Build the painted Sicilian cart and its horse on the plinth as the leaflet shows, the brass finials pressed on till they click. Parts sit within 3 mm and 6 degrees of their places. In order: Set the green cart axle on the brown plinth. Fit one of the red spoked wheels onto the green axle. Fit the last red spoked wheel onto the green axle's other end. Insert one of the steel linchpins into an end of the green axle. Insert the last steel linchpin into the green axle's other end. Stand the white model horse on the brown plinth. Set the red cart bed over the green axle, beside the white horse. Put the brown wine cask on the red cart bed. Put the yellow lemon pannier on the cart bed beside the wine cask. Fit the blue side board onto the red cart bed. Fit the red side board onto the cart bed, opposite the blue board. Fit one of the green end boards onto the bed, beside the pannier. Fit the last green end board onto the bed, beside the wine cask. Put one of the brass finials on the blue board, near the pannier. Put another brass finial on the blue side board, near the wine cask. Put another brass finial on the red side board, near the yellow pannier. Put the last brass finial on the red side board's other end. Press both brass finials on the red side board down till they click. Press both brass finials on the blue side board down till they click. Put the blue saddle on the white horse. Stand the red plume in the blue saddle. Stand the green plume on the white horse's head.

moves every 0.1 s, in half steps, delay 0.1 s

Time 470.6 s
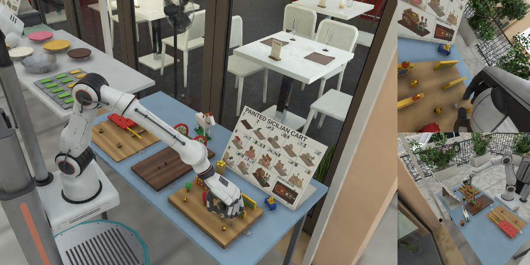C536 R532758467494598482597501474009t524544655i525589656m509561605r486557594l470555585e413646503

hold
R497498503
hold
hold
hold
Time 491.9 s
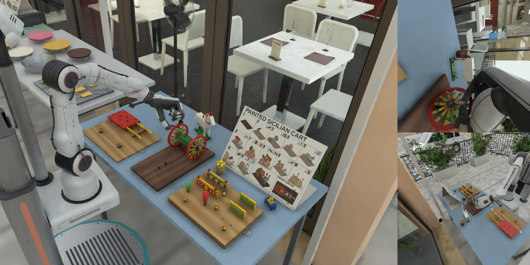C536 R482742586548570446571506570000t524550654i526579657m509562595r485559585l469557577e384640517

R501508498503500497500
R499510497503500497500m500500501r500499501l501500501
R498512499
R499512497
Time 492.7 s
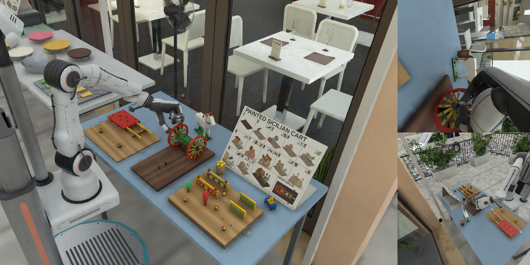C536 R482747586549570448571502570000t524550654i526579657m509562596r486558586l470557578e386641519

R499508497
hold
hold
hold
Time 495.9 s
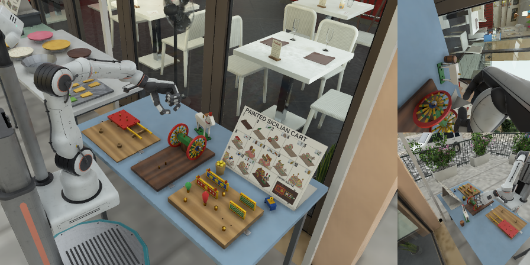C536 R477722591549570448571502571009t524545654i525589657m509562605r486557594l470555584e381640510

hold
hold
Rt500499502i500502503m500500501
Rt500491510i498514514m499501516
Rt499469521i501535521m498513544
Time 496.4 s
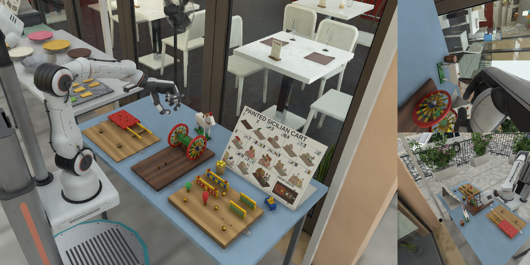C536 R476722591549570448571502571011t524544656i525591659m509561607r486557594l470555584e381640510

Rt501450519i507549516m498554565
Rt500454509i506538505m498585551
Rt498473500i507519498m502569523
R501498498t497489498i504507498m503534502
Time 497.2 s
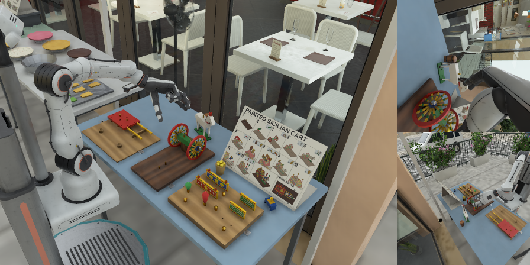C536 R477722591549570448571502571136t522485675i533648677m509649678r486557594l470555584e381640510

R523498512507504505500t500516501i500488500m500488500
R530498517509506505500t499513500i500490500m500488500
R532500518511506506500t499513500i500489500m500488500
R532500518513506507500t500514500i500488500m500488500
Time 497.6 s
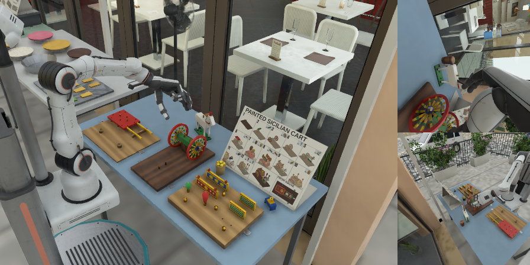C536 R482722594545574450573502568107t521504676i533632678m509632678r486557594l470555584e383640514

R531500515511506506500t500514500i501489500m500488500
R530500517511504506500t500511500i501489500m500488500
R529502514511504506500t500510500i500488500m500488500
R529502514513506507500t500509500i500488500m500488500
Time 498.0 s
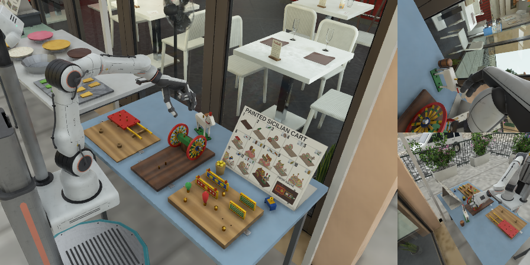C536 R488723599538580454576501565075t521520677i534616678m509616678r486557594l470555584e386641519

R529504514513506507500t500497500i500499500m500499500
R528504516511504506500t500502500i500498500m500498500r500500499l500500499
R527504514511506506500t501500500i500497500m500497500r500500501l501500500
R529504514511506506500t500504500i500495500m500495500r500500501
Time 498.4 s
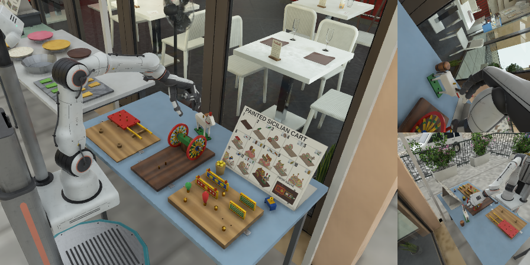C536 R494725603531585459579501561064t521524677i534610678m509610678r486557593l470555584e390641524

R529504514511506506500t500504500i500495500m500495500r500500501l500500501
R529504514511506506500t500501500i500499500m500499500
R527504514511506506500t500505499i500497499m500498499r500500498l500500498
R529504514513506507500t500499500i500499500m501500500r500500499l501500500
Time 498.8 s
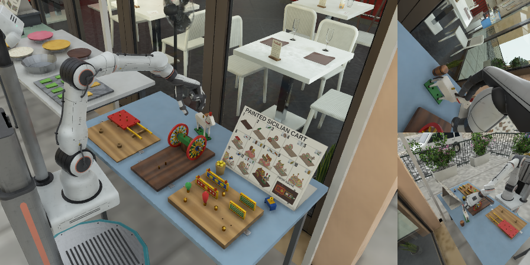C536 R500726607524590464582501557056t521527677i534605678m509605678r486557594l469555585e395643528

R528508516513504507500t500503500i500498500m500498500r500500499l501500499
R529512514511504506500t500500501i500500501m500500501r500500501l500500501
R529514514511506504500t500503500i500499500m500499500r500501500
R529518514511506504500t499500500i500501500m500501500r500500501
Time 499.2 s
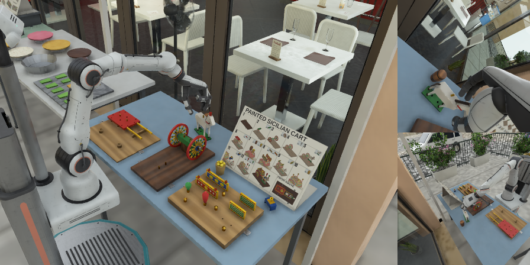C536 R506729611518594470584501554053t522529677i534603678m509604678r486557593l470555584e400645532

R527520514509504505500t499500500
R527520514507504505500t500499500i500501500
R523520512508504503500
R518516510508504503500m500499500
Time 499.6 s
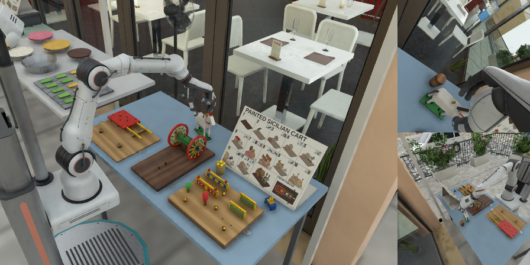C536 R512734615513596475586502550053t521529677i534604678m509604678r486557594l469555585e406648537

R511510506
R504504501
R501498498503500499500
hold
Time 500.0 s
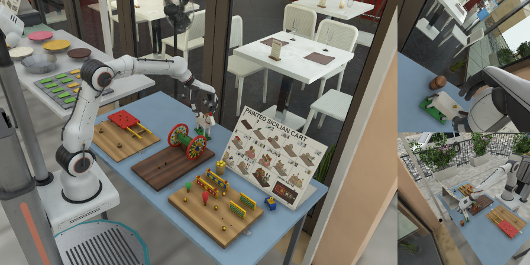C536 R514736616511597477587501549053t521529677i534604678m509603678r486557594l469555585e409649539

R499498497
R499510497
R499528497
R499538497
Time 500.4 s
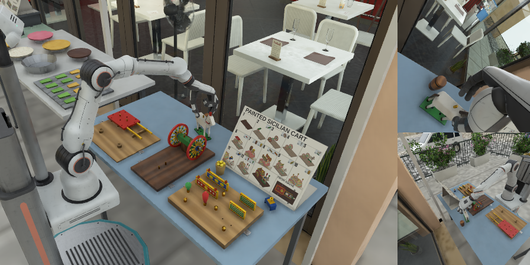C536 R514738616512597478587501549053t521529677i534604678m509603678r486557594l469555585e409649538

R501538498
R499534497
R499532497
R499522497
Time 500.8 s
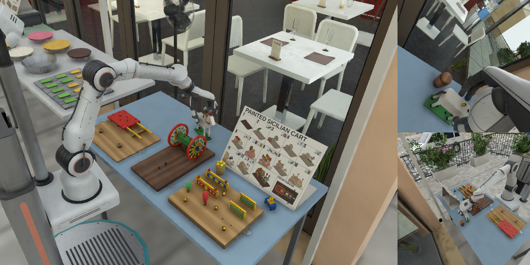C536 R514746616512597478587501549053t521529677i534604678m509603678r486557594l469555585e410650540

hold
hold
hold
Rt500505500i500494500m500495500
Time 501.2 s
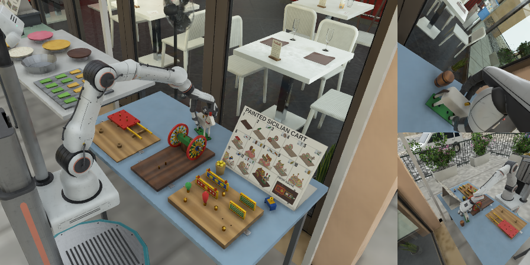C536 R514748616512597478587501549053t521529677i534604678m509603678r486557594l469555585e411650540

hold
Rt500505500i500494500m500495500
Rt500504500i500494500m500495500
Rt500504500i500494500m500495500
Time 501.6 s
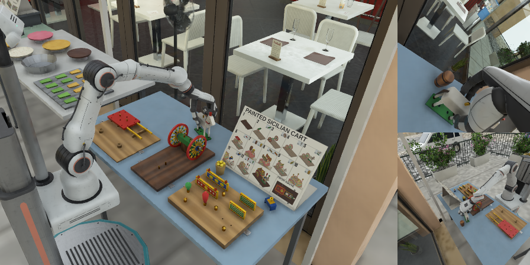C536 R514748616512597478587501549041t521535677i534597678m509598678r486557594l469555585e411650540

Rt500504500i500494500m500495500
Rt500504500i500494500m500495500
Rt500499500i500499500m500495500
Rt500507499i499496499m500497499r500500499
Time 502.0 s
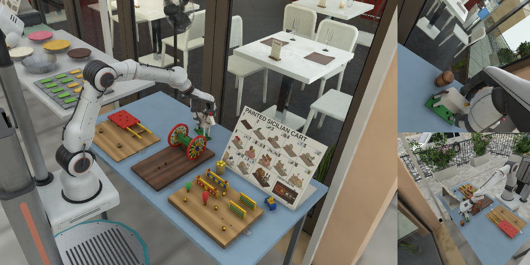C536 R514748616512597478587501549033t521537677i534591679m509592678r486557594l469555585e411650540

Rt502521494i498490496m500493496r500500496l501501497
Rt503534489i498484495m499487494l501501496
Rt504536487i498482494m499485493r500500496
R500488500t504535488i497481494m499484493r500500496l501501496
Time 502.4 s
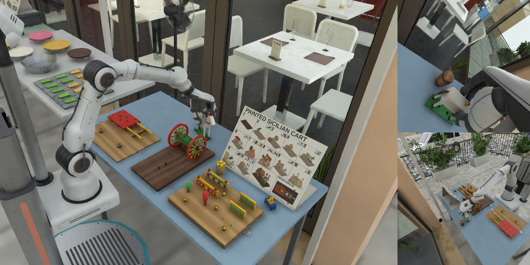C536 R514749616512597478587501549030t521540676i534591678m509591677r486557590l470556581e411650540

R498472499r500500496
R499460497r500501496l501501497
R499456497r500501496l500501497
R501466498
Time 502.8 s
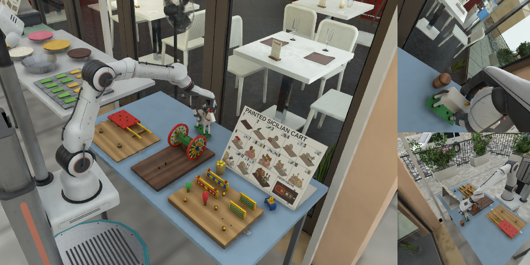C536 R514743616512597478587501549029t521540676i533591678m509591677r486558586l470557577e410650539

Rr499501496l500501497
R499496497
Rr499501497l500501497
hold
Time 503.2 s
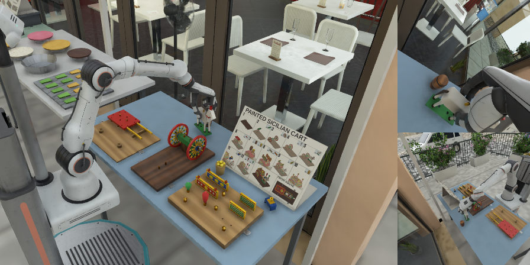C536 R514740616512597478587501549029t521540676i533591678m509591677r486558581l469559574e409649539

Rr500502498
R499494497500502500500
R493474489500508500500
R485452478500514500500
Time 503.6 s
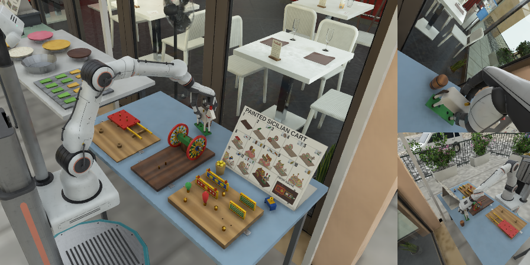C536 R514739616511597478588501548029t521540676i533591678m509591677r486560579l469559572e409649539

R478428467500522500500
R474418459500528500500
R471412456500532500500
R468414451497532501500
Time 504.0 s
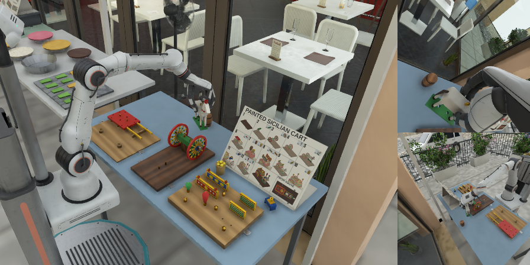C536 R509724609508597477595500532029t521540676i533591678m509591677r486560579l469559572e404646534

R466426446497534501500
R462438440497534501500
R457454434497534501500
R453464428497536501500
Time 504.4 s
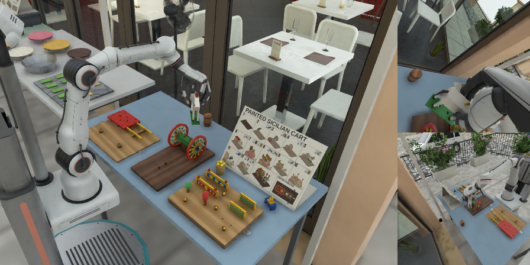C536 R501709597502597476600499507029t521540676i533591678m509591677r486560579l469559572e398643529

R450480425497536503500
R451490423497534503500
R449496421497536503500
R447500420497536503500
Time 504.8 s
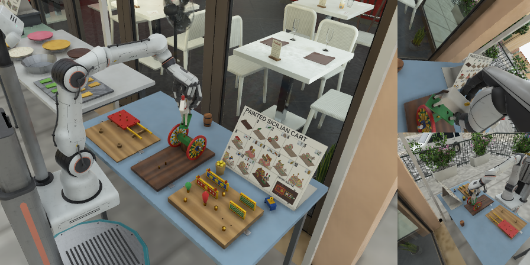C536 R490706581496597477598500481029t521540676i533591678m509591677r486560579l469559572e390641521

R446510418495536502500
R447520420495534502500
R452534426497534503500
R455550429497532503500
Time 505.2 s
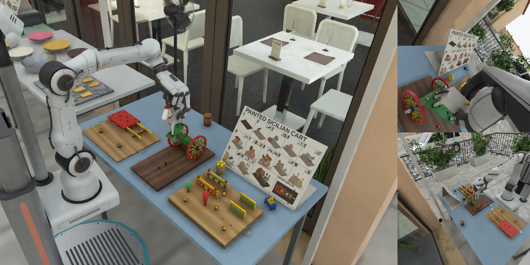C536 R479709564490597479590500456029t521540676i533591678m509591677r486560579l469559572e383640513

R459566435497530503500
R464576445497526501500
R468582451497524501500
R471582456497522501500
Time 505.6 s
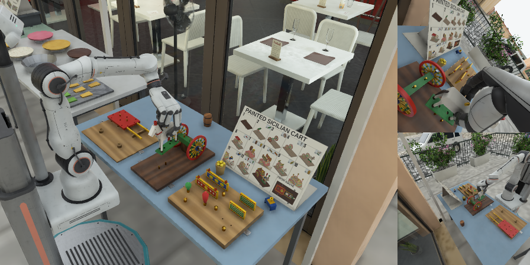C536 R470724551485597481578500438029t521540676i533591678m509591677r486560579l469559572e378640508

R476570464497518501500t503534488r500501500
R482554473497512501500
R489528483499508502500
hold
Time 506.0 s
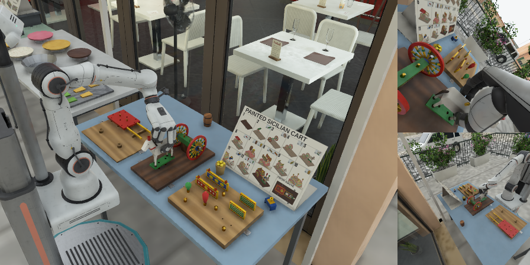C536 R465738544482597482570500429029t521540676i533591678m509591677r486561579l469559572e378640508

R501498498500500500500
hold
R500498500
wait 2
R500502500
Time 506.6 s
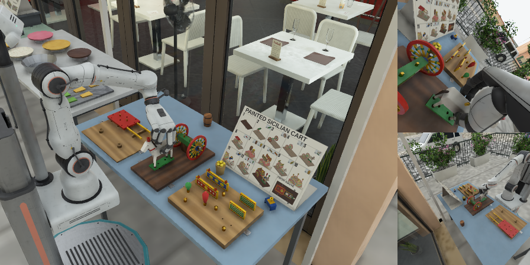C536 R465738544482597483570500428029t521540676i533591678m509591677r486561580l469559572e378640509

R502504501
R502508501
R500510500
R500512500
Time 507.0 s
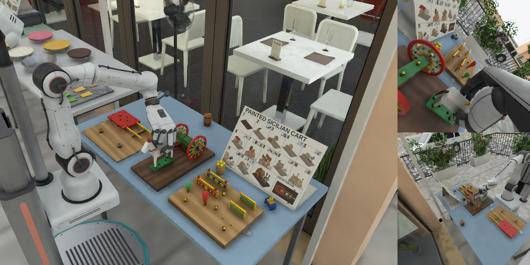C536 R465739544482597483570500428029t521540676i533591678m509591677r486561580l469559572e379640509

R500512500
R498516499
R499516497
R499510497
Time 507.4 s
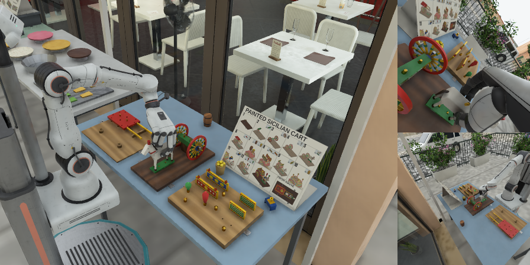C536 R465743544482597482570500428029t521540676i533591678m509591677r486561580l469559572e380640510

R500502500
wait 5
R500500500
hold
hold
Rt501518495i499490497m500492497
Rt501500500i500499500m500499500
Rt500499500i500501500m500501500
Rt500499500i500502500m500502500
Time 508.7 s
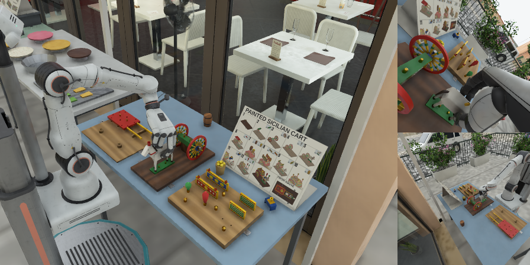C536 R465744544482597482570500428032t521538676i534592678m509592678r486561580l469559572e380640510

Rt500499500i500502500m500502500
Rt500498500i500502500m500502500
R500500500t500495500i500507500m500506500r500500504l501498504
Rt500496500i500506500r500498505l500498504
Ri500504500r500497510l501498508
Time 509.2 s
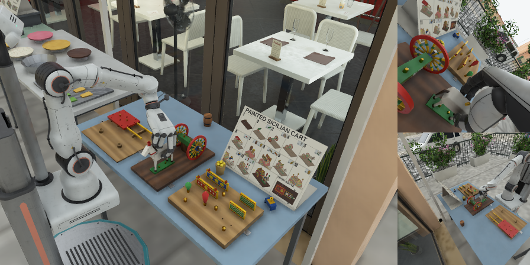C536 R465744544482597483570500429039t521535676i534596678m509596678r486561581l469559573e381640511

Rl501498506
R498490499r499500505l500500504
R499472497r500500503l500500502
R501452498t500495500i500505500m500505500r500500503l500500503
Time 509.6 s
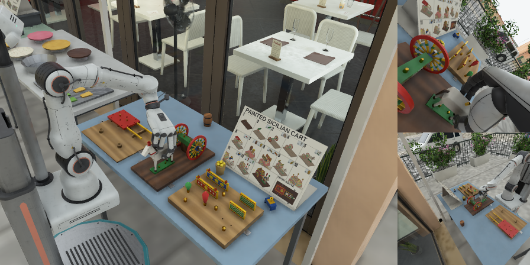C536 R465743545482597483570500428045t521533676i534600678m509600678r486558590l469556581e380640510

R501438498t500489500i500511500m500511500
R494440511500492500500t500485500i500515500m500515500r500499502
R482452528502480501500t500483500i500516500m500517500
R471470545504470501500i500511500
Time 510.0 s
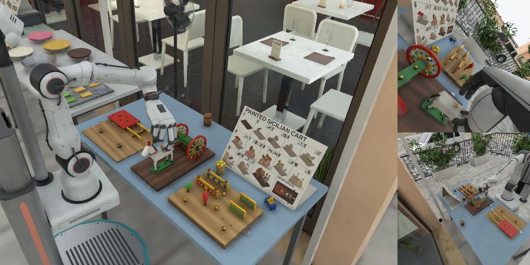C536 R465732545483597483572500430066t521523676i534611678m509611678r486557593l469556584e377640507

R466486554506466500500
R464498561508464501500
R461500563508464503500
R462500561508466503500
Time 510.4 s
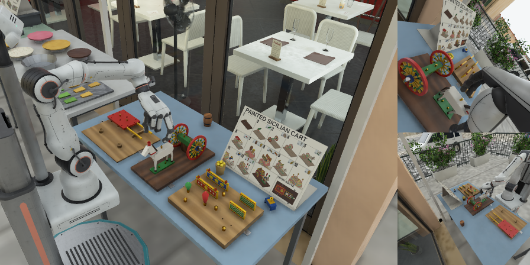C536 R458728557487598482586502450089t521511676i534622678m509622678r486557594l469556584e373641501

R464500561510466501500
R463500563510464501500
R461500563510464501500
R462500561510464501500
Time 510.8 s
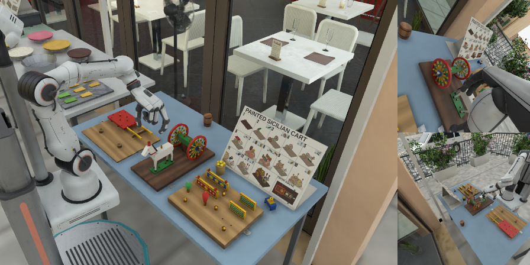C536 R450728571492598484597504475089t521511676i534622678m509622678r486557594l469556584e373642496

R464500561510464501500
R464500561509466503500
R464500561509464503500
R464500561510464501500
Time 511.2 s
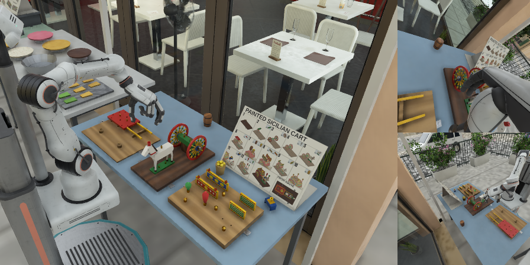C536 R442728584495599487600505502089t521511676i534622678m509622678r486557594l469556584e374642493

R462500561510464501500
R463498563510464501500
R463498563510464501500
R464502561509464503500
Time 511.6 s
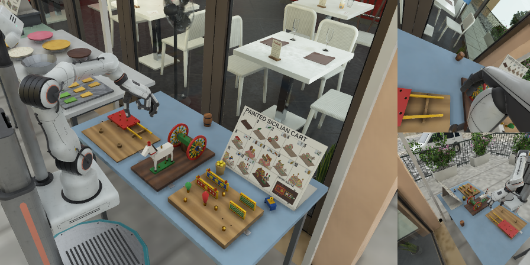C536 R434728598498600491596505529089t521511676i534622678m509622678r486557594l469556584e375642492

R464504561509464503500
R467516558510464501500
R469536553510464501500
R475562540508470501500
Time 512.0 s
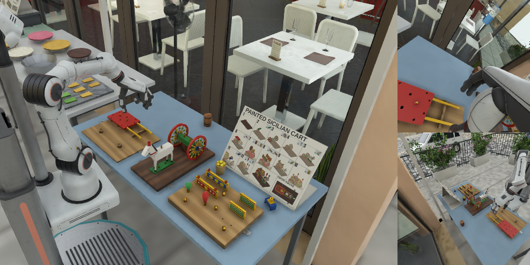C536 R426729612499600495584503554089t521511676i534622678m509622678r486557594l469556584e377642495

R488586523508478503500
R495594507508484503500
R501580498506490502500
R501550496506494502500
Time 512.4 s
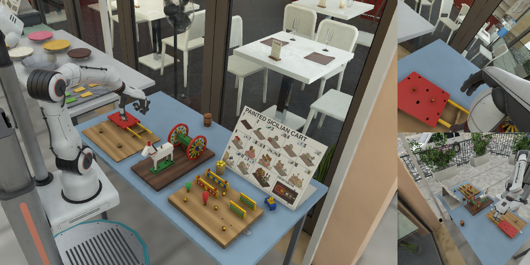C536 R423746618499600498572502569089t521511676i534622678m509622678r486557594l469556584e378641501

R501522498
hold
hold
hold
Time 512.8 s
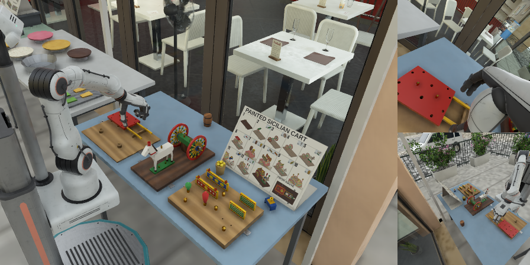C536 R423753618498600500571501571089t521511676i534622678m509622678r486557594l469556584e379641503

hold
hold
R503500497
hold
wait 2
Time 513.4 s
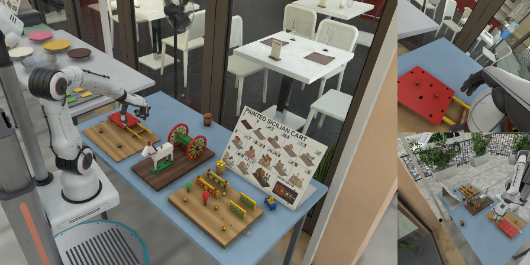C536 R423753618498600500571501571089t521511676i534622678m509622678r486557594l469556584e379641502

R501522498
R499544497499500497500
R499550497
R500538500
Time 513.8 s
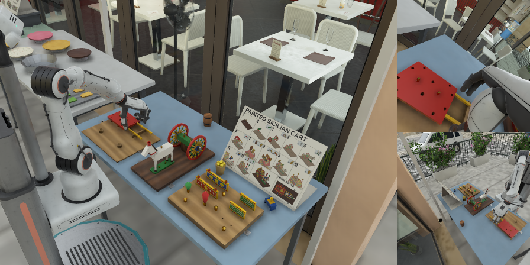C536 R423759618499600499571501571089t521511676i534622678m509622678r486557594l469556584e379640505

R501522498
hold
hold
Rt500505500i500499499m500497500
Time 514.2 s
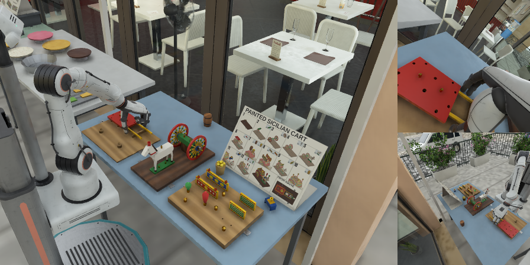C536 R423763618499600499571501571089t521511676i534622678m509622678r486557594l469556584e381640509

Rt500507500i500497499m500495500
Ri500495500m500495500
Rt500505500i500494500m500495500
Rt500504500i500494500m500495500
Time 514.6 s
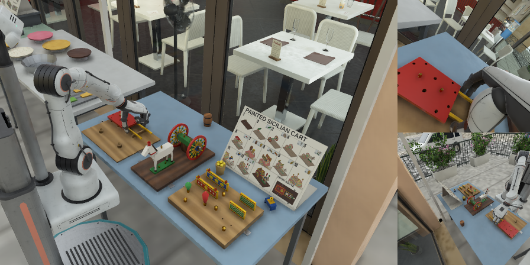C536 R423763618499600499571501571078t521518676i534618678m509617678r486557594l469556584e380640509

Rt500504500i500495500m500495500
Rt500503500i500495500m500495500
Rt501500500i500500501m500499500
Rt501513499i499495500m500495499r500501497l501500499
Rt502528496i499488499m500489497r500500496l501501496
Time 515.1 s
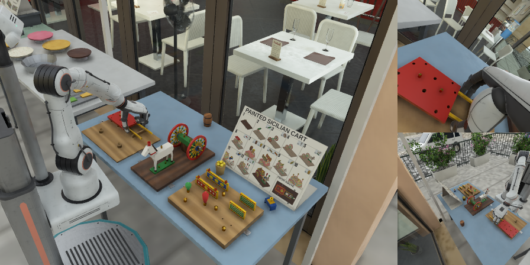C536 R423763618499600499571501571072t521519677i534613678m509612678r486557594l469556584e380640509

R501496498t502537493i499482497m500483496r500500496
R501482498r500500496l501501496
R501466498t502537492i498480497m499480495r500500496l501501497
R501458498t503537492r500500496l500501497
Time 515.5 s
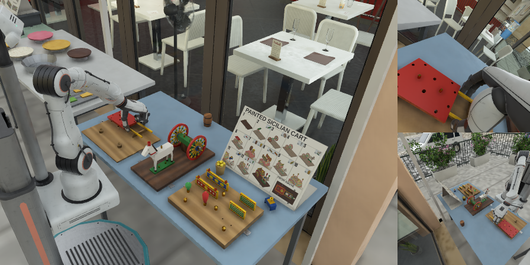C536 R423761618499600500571501571067t521523677i534612678m509612678r486557588l470557579e380640508

R500460500m499481496r500501496l500501497
R500476500
Rr500501496l500501497
R501498498
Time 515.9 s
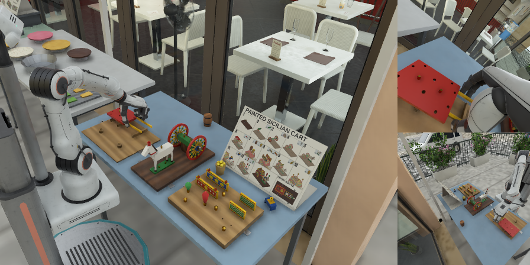C536 R423754618500600499571501571067t521522677i533611678m509611678r486558584l470558576e379640503

Rr499501497l500501497
R502494501501502503500
R512478508502506501500r499502498
R521456518502508501500
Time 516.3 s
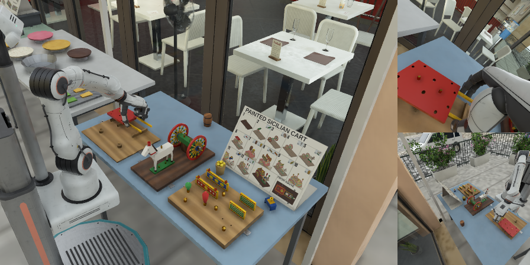C536 R423753618499600499572501570067t521522677i533611678m509611678r486559580l469560573e379640503

R530432530502512501500
R539420535502516501500
R546412533502520501500
R550418522500524500500
